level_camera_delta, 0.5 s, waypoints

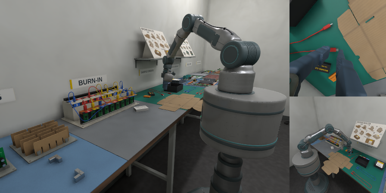R 183 306 1380, -6 100 7, 7 7 -99, 23. Base. Camera 1177, 0 27 96, 100 0 0

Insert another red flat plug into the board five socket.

R500507508531437424503 B500500500
